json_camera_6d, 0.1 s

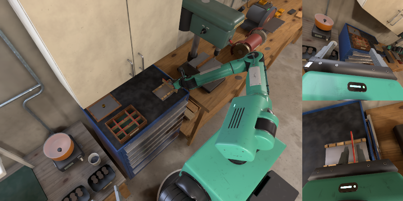R 151 -136 1372, -51 -9 86, 74 -56 38, 24. L -198 410 795, -33 -59 74, 83 -55 -8, 110. Base. Camera 1134, -1 -56 -83
{"right": {"position": [0.151, -0.136, 1.372], "rotation": [-0.444, -0.824, -0.352, 0.737, -0.559, 0.379], "gripper": 0.024}, "left": {"position": [-0.198, 0.410, 0.795], "rotation": [-0.453, -0.584, -0.673, 0.829, -0.554, -0.077], "gripper": 0.110}, "base": [0.000, 0.000, 0.000]}

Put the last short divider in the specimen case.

{"right": {"position": [0.147, -0.130, 1.389], "rotation": [-0.444, -0.824, -0.353, 0.737, -0.560, 0.379], "gripper": 0.024}, "left": {"position": [-0.198, 0.410, 0.795], "rotation": [-0.453, -0.584, -0.674, 0.829, -0.554, -0.077], "gripper": 0.110}, "base": [0.000, 0.000, 0.000]}
